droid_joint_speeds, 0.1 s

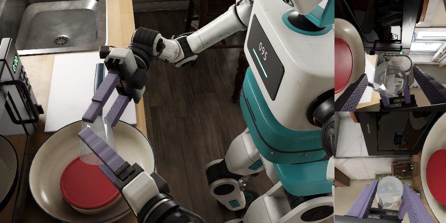R joints 44 14 -39 112 -131 50 100, 523 116 1105, 49 86 -13, -20 -3 -98, 54. L joints 20 59 -7 115 -67 42 59, 520 182 1105, 56 -82 -11, 19 0 98, 100. Torso joints 331. Camera 442 573 1641, -9 -66 -74, -99 13 1

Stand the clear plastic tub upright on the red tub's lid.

[-0.02, -0.04, -0.03, 0.00, -0.07, 0.00, 0.03, 0.60, 0.04, -0.01, -0.05, 0.00, -0.03, -0.02, 0.03, 0.22, 0.000]
